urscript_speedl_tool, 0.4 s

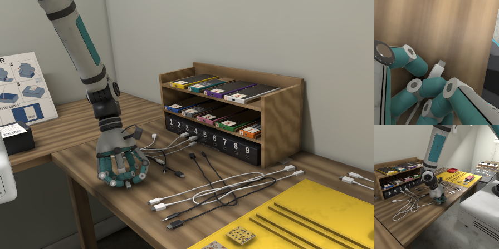R -194 462 835, 18 89 -41, -98 20 -1, 20, tips 0 -30 133, -21 7 90, 7 8 131, 13 0 115, 10 -11 114. Base. Camera 459, -2 34 94, 100 7 0

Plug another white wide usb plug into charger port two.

speedl(in_tool([0.000, 0.000, 0.000, 0.00, 0.00, 0.00]), a=5)
rq_move(238)
set_thumb([0.000, 0.029, 0.000])
set_index([0.000, 0.000, 0.000])
set_middle([0.000, 0.000, 0.000])
set_ring([0.000, 0.000, 0.000])
set_little([0.000, 0.000, 0.000])
set_base([0.000, 0.000, 0.000])
